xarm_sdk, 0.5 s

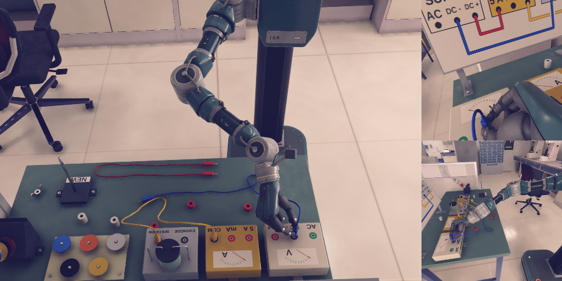R 764 29 73, 36 65 -67, 88 -47 1, 0, tips 16 37 124, 16 57 125, 7 45 63, -10 43 56, -22 42 51. Base. Camera 1321 -95 1039, -66 -9 -75, -9 100 -4
arm.set_servo_cartesian([763.6, 29.2, 73.3, 179.0, -47.9, 62.5])
arm.set_gripper_position(0)
arm.move_thumb(15.8, 36.7, 123.8)
arm.move_index(15.9, 57.4, 124.9)
arm.move_middle(6.8, 45.2, 63.2)
arm.move_ring(-9.8, 42.9, 55.9)
arm.move_little(-22.1, 41.8, 51.1)
base.move(0.0, 0.0, 0.0)

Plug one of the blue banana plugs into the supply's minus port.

arm.set_servo_cartesian([761.8, 30.7, 55.5, 179.1, -47.7, 62.4])
arm.move_thumb(20.8, 72.7, 103.8)
arm.move_index(23.8, 22.7, 104.1)
arm.move_middle(6.8, 45.2, 62.4)
arm.move_ring(-9.8, 42.8, 55.5)
arm.move_little(-21.3, 41.0, 51.1)
